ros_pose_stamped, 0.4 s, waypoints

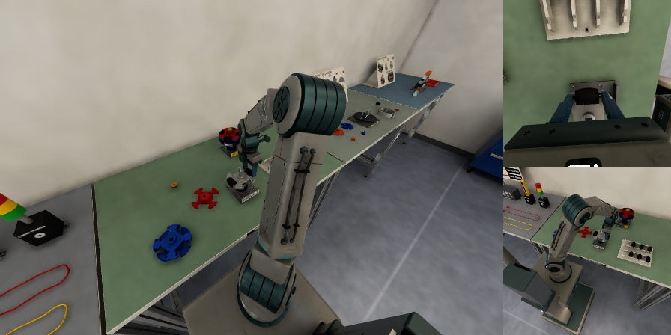R 437 -226 94, 1 0 -100, -100 0 -1, 54. Base. Camera -11 100 633, 58 -44 -69, -60 -80 0
pose: {position: {x: 0.4373, y: -0.2260, z: 0.0936}, orientation: {x: -0.709, y: 0.706, z: -0.003, w: 0.003}}
gripper: {position: 0.0542}
base: {forward: 0.0000, left: 0.0000, turn_left: 0.000}

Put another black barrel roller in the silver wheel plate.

pose: {position: {x: 0.4376, y: -0.2275, z: 0.1042}, orientation: {x: -0.708, y: 0.706, z: -0.003, w: 0.003}}
